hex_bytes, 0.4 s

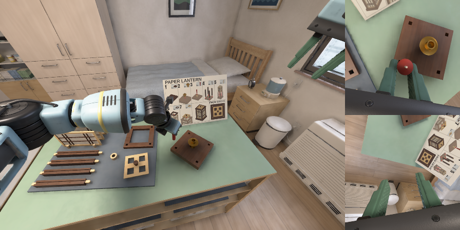R 317 113 301, 0 94 34, -73 -23 65, 44. L 2 431 384, 29 88 37, 81 -2 -58, 19. Base. Camera 607, 0 66 75, 100 0 0

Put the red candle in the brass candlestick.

800800800800800800994A4AAE49747B1809878FDF800800800
